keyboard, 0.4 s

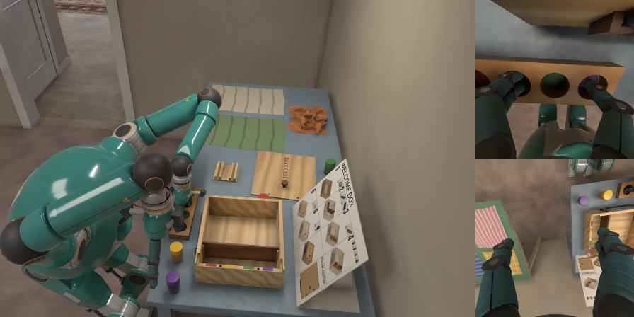R -137 702 526, 0 100 0, 14 0 99, 126, tips 0 -75 146, 12 74 147, -12 74 147. L -157 1062 963, 0 100 -1, -8 -1 -100, 95, tips 0 57 146, 12 -56 147, -12 -56 146. Base. Camera 1090, 2 63 77, 100 -4 0

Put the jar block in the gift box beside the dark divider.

L> f1 x10 thumb 0 -6 -1 index 0 3 -1 middle 0 5 0
